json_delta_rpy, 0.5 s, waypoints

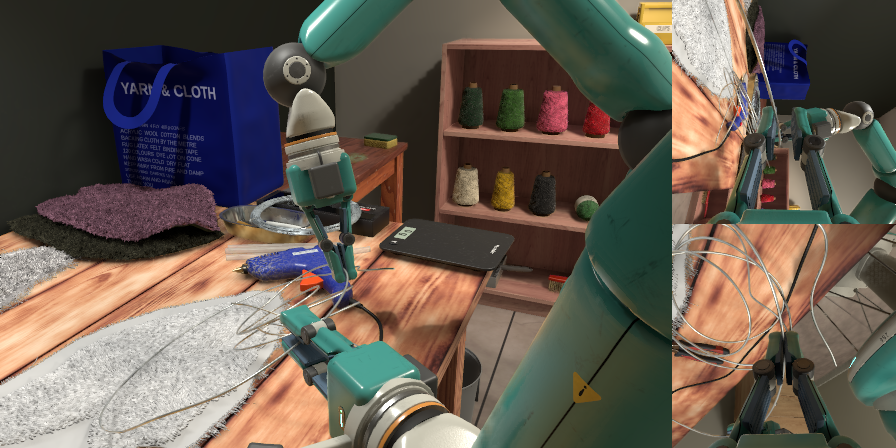R 467 -149 147, -20 26 -95, -97 -19 16, 1. L 516 34 177, 47 -88 0, 0 0 100, 14. Camera 504 452 446, -5 -93 -37, -100 6 -2

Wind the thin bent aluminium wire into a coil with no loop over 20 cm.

{"right": {"position": {"x": 76.9, "y": -54.5, "z": -10.0}, "rotation": {"roll": -3.3, "pitch": -8.9, "yaw": 32.1}, "grip": 0.00}, "left": {"position": {"x": 0.1, "y": -0.2, "z": 0.2}, "rotation": {"roll": -0.5, "pitch": 0.2, "yaw": 0.4}}}
